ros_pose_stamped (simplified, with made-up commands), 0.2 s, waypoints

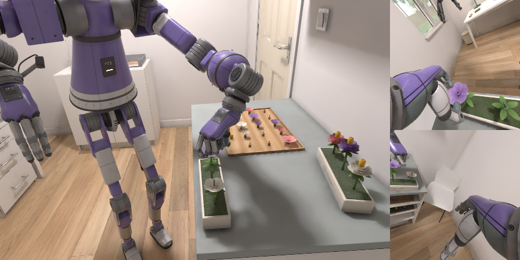R 379 -302 273, 0 0 -100, 100 0 0, 96, tips 15 -12 123, 21 106 124, 4 106 125, -13 107 122. L 558 73 153, 0 0 -100, 0 100 0, 25, tips 16 -19 106, 17 -75 107, 7 -45 66, -10 -42 59. Base. Camera 994 -301 542, -72 52 -47, 61 79 -6
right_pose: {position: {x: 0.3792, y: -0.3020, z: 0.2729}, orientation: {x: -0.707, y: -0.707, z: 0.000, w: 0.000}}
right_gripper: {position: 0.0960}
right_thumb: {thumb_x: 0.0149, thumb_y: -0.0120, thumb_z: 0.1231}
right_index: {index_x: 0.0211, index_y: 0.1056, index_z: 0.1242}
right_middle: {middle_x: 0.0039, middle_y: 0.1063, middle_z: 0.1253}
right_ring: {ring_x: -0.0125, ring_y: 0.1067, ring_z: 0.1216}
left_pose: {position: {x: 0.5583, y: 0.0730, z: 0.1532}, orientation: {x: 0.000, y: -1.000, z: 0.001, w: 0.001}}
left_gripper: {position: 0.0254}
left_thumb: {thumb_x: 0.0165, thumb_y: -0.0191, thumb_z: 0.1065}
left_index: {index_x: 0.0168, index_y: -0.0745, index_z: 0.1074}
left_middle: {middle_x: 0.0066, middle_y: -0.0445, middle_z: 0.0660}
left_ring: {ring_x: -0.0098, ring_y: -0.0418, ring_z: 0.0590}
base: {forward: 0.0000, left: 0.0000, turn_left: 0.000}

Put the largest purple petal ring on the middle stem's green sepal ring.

left_pose: {position: {x: 0.5564, y: 0.0730, z: 0.1486}, orientation: {x: 0.000, y: -1.000, z: 0.004, w: 0.003}}
left_gripper: {position: 0.0102}
left_thumb: {thumb_x: 0.0167, thumb_y: -0.0219, thumb_z: 0.1058}
left_index: {index_x: 0.0173, index_y: -0.0712, index_z: 0.1064}
left_middle: {middle_x: 0.0067, middle_y: -0.0445, middle_z: 0.0659}
left_ring: {ring_x: -0.0097, ring_y: -0.0410, ring_z: 0.0591}
